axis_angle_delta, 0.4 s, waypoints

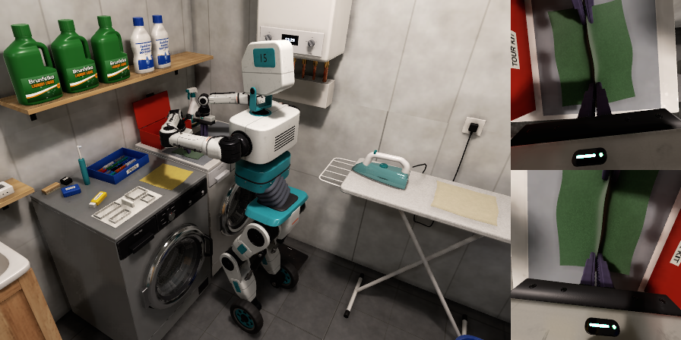R 601 -179 18, -1 6 -100, 99 17 0, 5. L 575 -13 21, 6 -31 -95, -99 -16 -1, 5. Base. Camera -746 1199 939, 49 -71 -51, -81 -58 3

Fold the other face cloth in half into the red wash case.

right position: 0.5 0.0 6.4; rotation: -0.29 0.95 -0.07 0.3; gripper: 0.0
left position: 0.4 0.2 6.4; rotation: 0.14 0.97 -0.22 0.5; gripper: 0.0
base: 0.0 0.0 0.0
